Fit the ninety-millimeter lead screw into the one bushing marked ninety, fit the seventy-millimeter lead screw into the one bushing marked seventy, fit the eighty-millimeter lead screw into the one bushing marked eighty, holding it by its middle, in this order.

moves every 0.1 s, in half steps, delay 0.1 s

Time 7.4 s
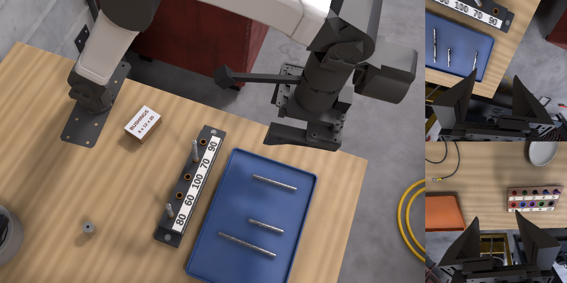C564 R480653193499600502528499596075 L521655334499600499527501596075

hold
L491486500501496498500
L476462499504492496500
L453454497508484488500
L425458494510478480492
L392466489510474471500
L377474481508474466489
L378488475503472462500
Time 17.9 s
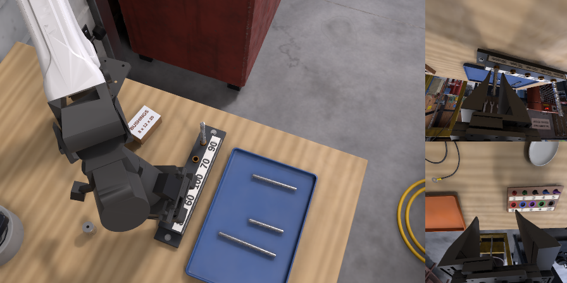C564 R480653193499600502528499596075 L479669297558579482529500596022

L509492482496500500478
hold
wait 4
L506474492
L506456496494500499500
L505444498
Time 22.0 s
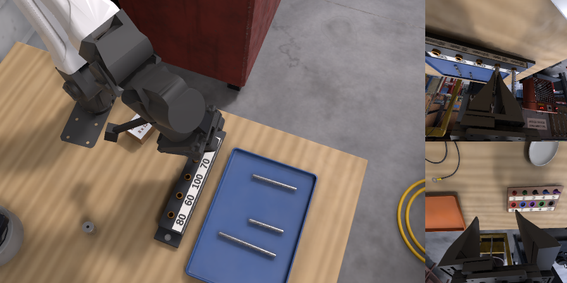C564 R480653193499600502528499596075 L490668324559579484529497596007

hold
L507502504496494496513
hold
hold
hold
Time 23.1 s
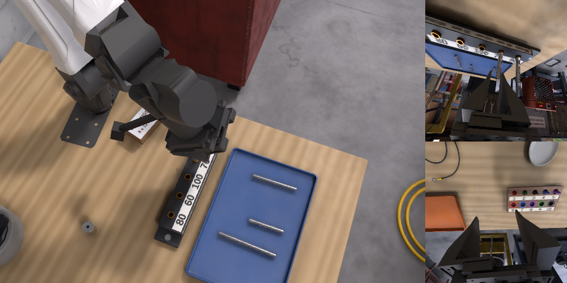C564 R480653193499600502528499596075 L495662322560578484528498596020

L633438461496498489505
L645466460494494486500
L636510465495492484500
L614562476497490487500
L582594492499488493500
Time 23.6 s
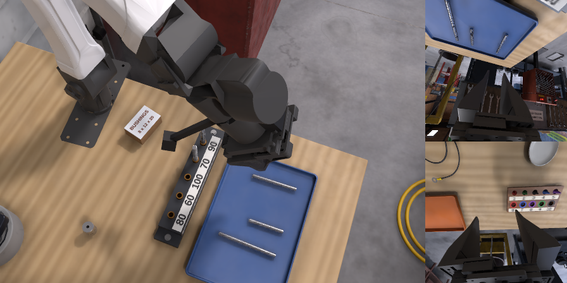C564 R480653193499600502528499596075 L519653315566574485524499597028

L550604503501488498500
L521598512504490502503
L500580518505492507500
L496552516504494504500
L501528512
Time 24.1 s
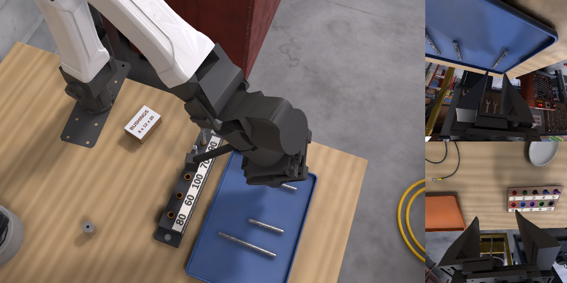C564 R480653193499600502528499596075 L524669315564576489521497598031

hold
hold
hold
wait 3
L504530506500500500492
L505544503499504497490
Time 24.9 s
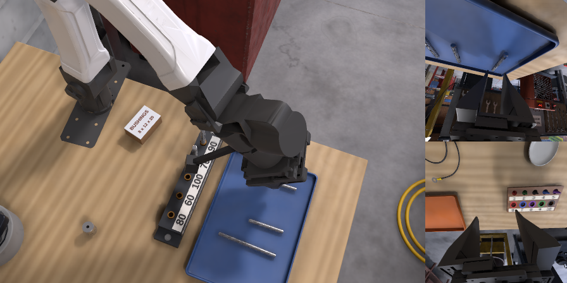C564 R480653193499600502528499596075 L525670315565575489520497598031

L501552503500504500500
L495552506503504504500
L495538506
L498522504501502503500
hold
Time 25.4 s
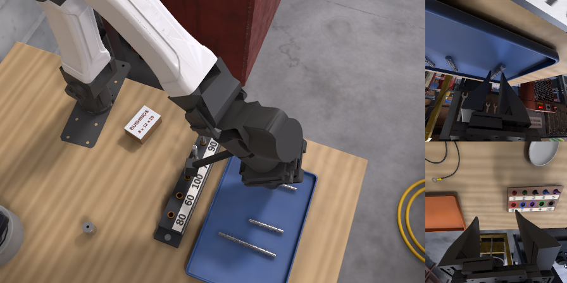C564 R480653193499600502528499596075 L524675315564576488521497598021

L497518505501502503479
hold
hold
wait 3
L487488503499500511500
L478466500496500518500
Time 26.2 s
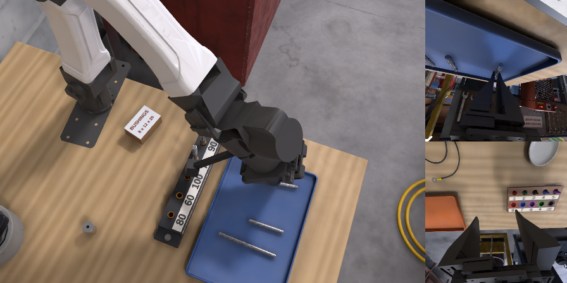C564 R480653193499600502528499596075 L525675315565575488522497598007

L462470499496500531500
L449480499495500547500
L444480497493496555500
L436482497491494563500
L431486495492492570500
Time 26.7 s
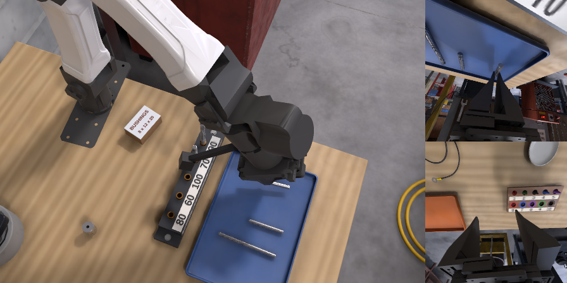C564 R480653193499600502528499596075 L521671314553584485523503597007

L426490492492490574500
L419490491491488576500
L416484489491486576500
L413480486490484573500
L413476481490482569500
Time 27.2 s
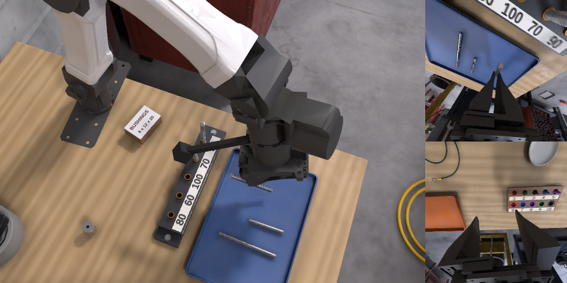C564 R480653193499600502528499596075 L513668312523596482516514598007

L410476473491482567500
L407474467491484567500
L410474464492482565500
L414472462493482564500
L418472464493480564500
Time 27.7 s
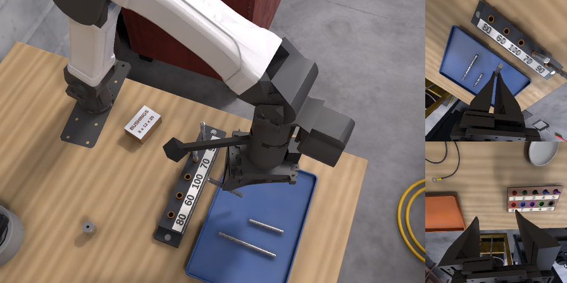C564 R480653193499600502528499596075 L501665308493597478503522597007

L420472463494478562500
L424472464494478562500
L427474468497476561500
L432478475498472562500
L435482483500470563500
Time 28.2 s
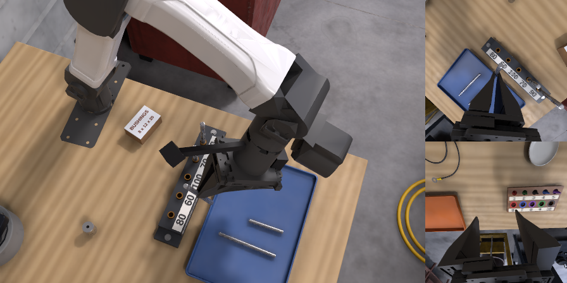C564 R480653193499600502528499596075 L489662304466590473485523596007

L441484484501468565500
L445486486501466565500
L447488485503466566500
L455490487504468564500
L466492488504470555500
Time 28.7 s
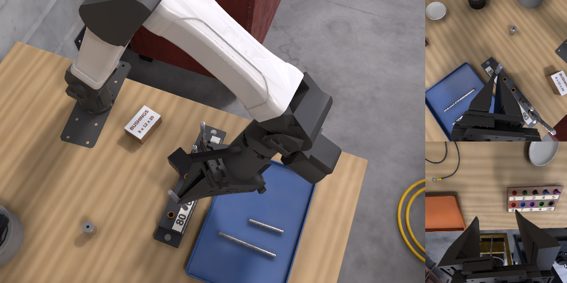C564 R480653193499600502528499596075 L481661301446577467466516593007

L476498490503474548500
L486508493502478537500
L495518493499482524500
L498520495
L498520495499492511500
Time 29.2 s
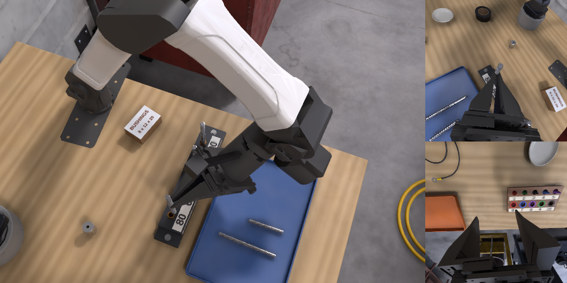C564 R480653193499600502528499596075 L479661300436567462455508589007

L500518496
hold
hold
hold
L497510496497496505500
L496510498496498507500
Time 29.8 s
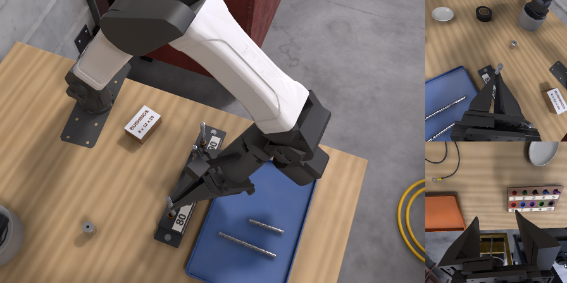C564 R480653193499600502528499596075 L478663300435565461454507588007

L495512497
hold
L496510498496498507500
hold
hold
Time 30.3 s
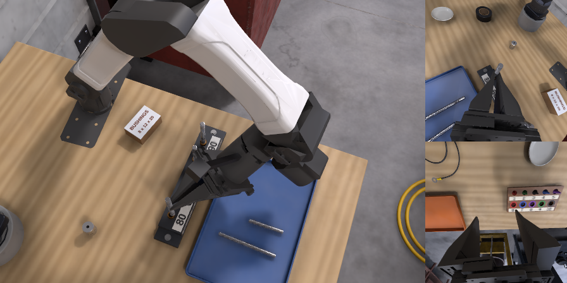C564 R480653193499600502528499596075 L478663300435565461454507588007

L496510498495498506500
hold
hold
L496514498496498507500
L496520498497498510500
L496530500501498512500
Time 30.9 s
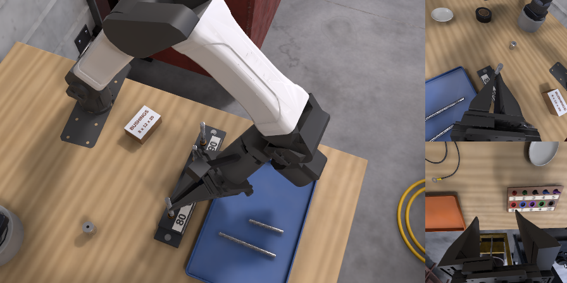C564 R480653193499600502528499596075 L478664300434564460454507588007

L496538503502500510500
L496536503
hold
L496520503500500504500
hold
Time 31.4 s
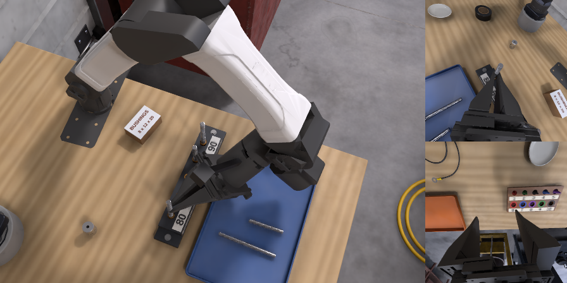C564 R480653193499600502528499596075 L477667300432562461453504588007

hold
L498522499499502488500
L499526497498504477500
L494534499500504482500
L490542502504504491500
L490538502
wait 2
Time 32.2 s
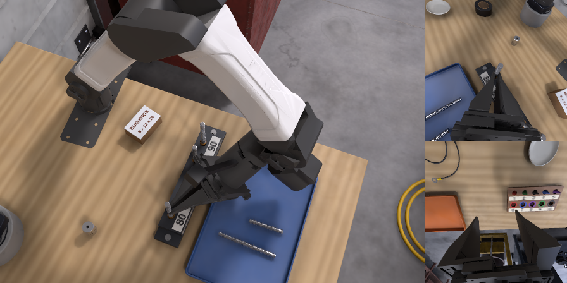C564 R480653193499600502528499596075 L477669300435565461454507589007

hold
L491522504505502503513
hold
hold
L492518503
L500500509507504504500
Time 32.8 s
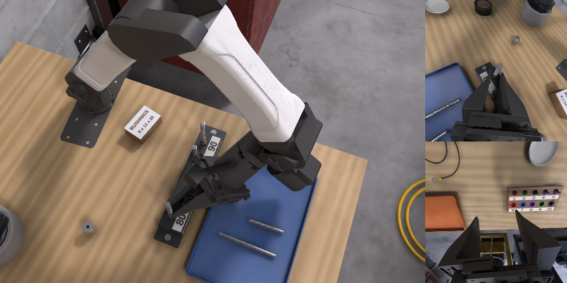C564 R480653193499600502528499596075 L477670300434565461454507589020

L513472522506504505500
L530442533506504501506
L551418537503502486500
L563412536502498470508
L565416530502494456500
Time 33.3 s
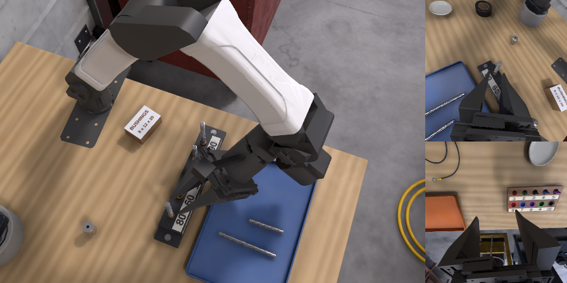C564 R480653193499600502528499596075 L481665302436566462454507589033

L560414523501494445509
L554412518500494437500
L547416517502492438506
L545422518502492438500
L542432514499492444504
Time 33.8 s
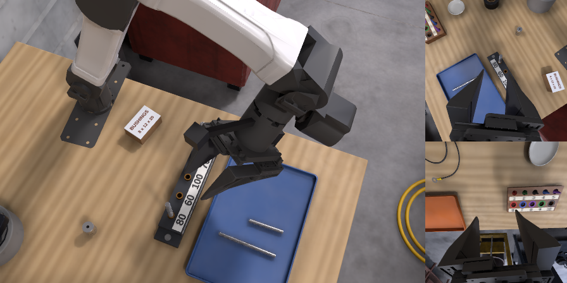C564 R480653193499600502528499596075 L489651305458581459456521587049

L538444512499492453500
L531458509498494463500
L526472506499494475500
hold
hold
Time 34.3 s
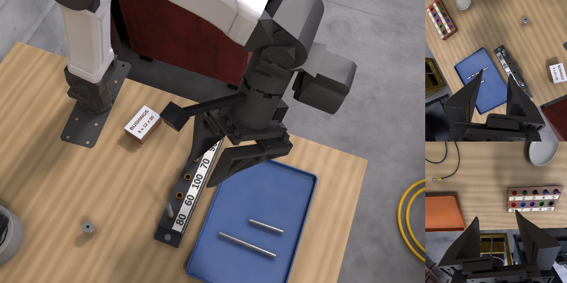C564 R480653193499600502528499596075 L492643307475587458460531586053

hold
hold
hold
hold
hold
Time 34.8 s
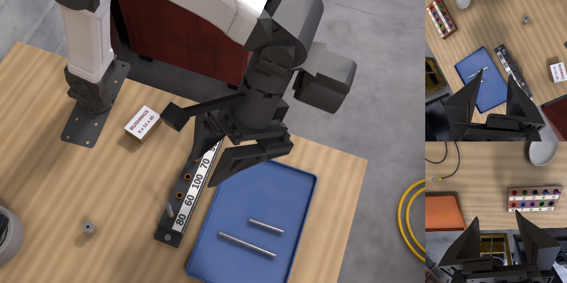C564 R480653193499600502528499596075 L492643307476587458460531586053

hold
hold
hold
hold
hold
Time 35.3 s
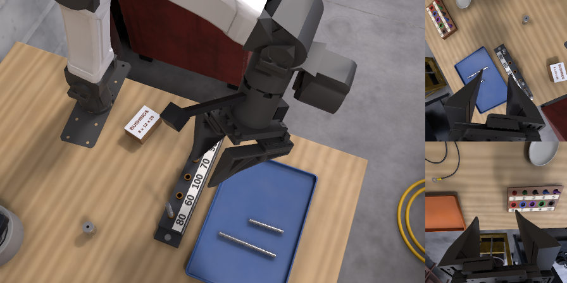C564 R480653193499600502528499596075 L492643307476587458460531586053

done
